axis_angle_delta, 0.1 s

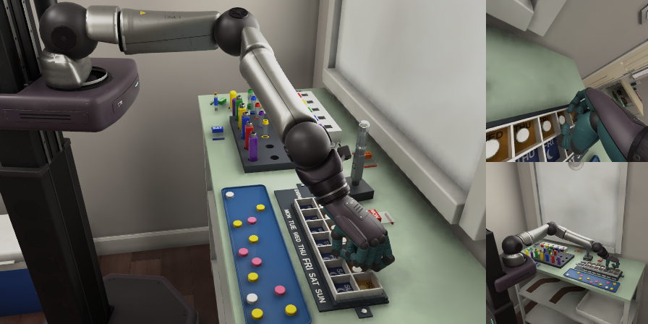R 649 -305 25, -3 -14 -99, 85 -52 5, 12, tips 17 28 106, 18 65 107, 6 44 72, -10 41 64, -21 40 58. Base. Camera 494 -868 571, -7 86 -51, 100 8 -1

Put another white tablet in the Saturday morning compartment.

position: -1.3 1.0 1.5; rotation: -0.01 0.06 1.00 1.0; gripper: 1.2; thumb: 0.1 -0.1 0.1; index: 0.0 0.2 0.1; middle: 0.0 0.0 0.2; ring: 0.0 0.0 0.2; little: 0.0 0.0 0.2
base: 0.0 0.0 0.0
